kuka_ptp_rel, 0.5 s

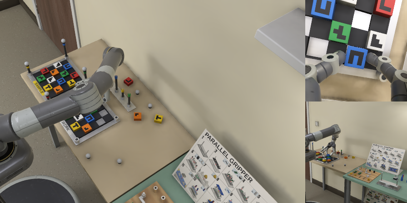R joints 30 71 62 82 -76 98 -89, 585 93 52, -40 9 -91, -8 99 13, 37, tips 0 -31 176, 30 116 164, 0 29 178, -30 116 163. Torso joints 755. Base. Camera 18 -880 1476, 43 43 -79, 75 -66 5

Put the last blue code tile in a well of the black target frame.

PTP_REL {A1 -0.26, A2 0.29, A3 -0.53, A4 0.10, A5 -0.22, A6 -0.91, A7 0.60}
GRIP(21.7)
